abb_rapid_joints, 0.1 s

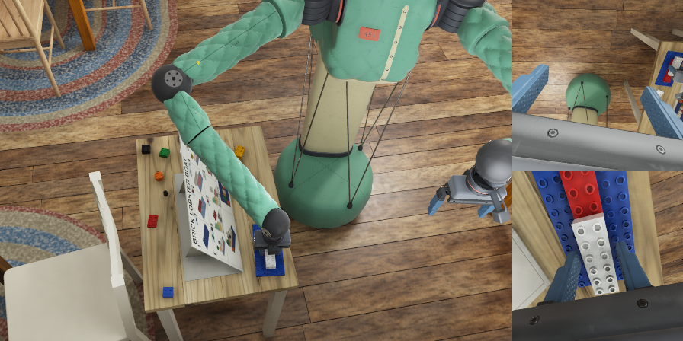R joints 85 52 -113 99 -99 64 -136, 752 -334 46, 0 0 -100, -10 99 0, 43. L joints 87 27 -63 89 86 -116 61, 836 77 525, 0 0 -100, 0 -100 0, 110. Torso joints 747. Base. Camera 1368 -428 1467, -55 2 -84, -3 100 5
T_ROB_R: MoveAbsJ [84.5,52.1,-112.8,99.3,-98.8,63.7,-135.8], vmax, fine, tool0;
T_ROB_R: g_MoveTo 43.4;
T_ROB_L: MoveAbsJ [86.9,26.6,-62.7,89.0,85.9,-115.6,60.7], vmax, fine, tool0;
T_ROB_L: g_MoveTo 110.0;
Set_torso [746.8];
Set_base [0.0,0.0,0.0];

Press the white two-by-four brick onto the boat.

T_ROB_R: MoveAbsJ [85.8,53.3,-112.7,100.9,-98.3,64.8,-134.0], vmax, fine, tool0;
T_ROB_L: MoveAbsJ [86.9,26.5,-62.8,88.9,85.8,-115.5,60.6], vmax, fine, tool0;
Set_base [-0.1,0.0,0.0];
